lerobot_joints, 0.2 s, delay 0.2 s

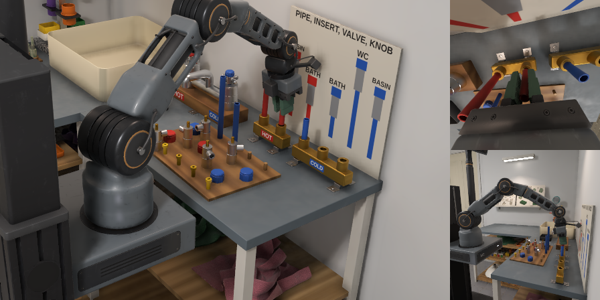R joints -14 45 75 -3 47 16, 637 140 883, 21 1 -98, 1 -100 -1, 14. Torso joints 450. Base. Camera -546 -1057 1667, 56 67 -48, 79 -62 5
{"j1.pos": -14.3, "j2.pos": 45.5, "j3.pos": 75.4, "j4.pos": -3.2, "j5.pos": 47.5, "j6.pos": 16.0, "grip.pos": 15, "t1.pos": 450.4, "forward.pos": 0.0, "left.pos": 0.0, "turn_left.pos": 0.0}

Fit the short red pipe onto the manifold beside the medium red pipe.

{"j1.pos": -14.3, "j2.pos": 47.4, "j3.pos": 75.1, "j4.pos": -3.3, "j5.pos": 46.0, "j6.pos": 16.1, "grip.pos": 0, "t1.pos": 450.2, "forward.pos": -0.1, "left.pos": 0.0, "turn_left.pos": 0.0}
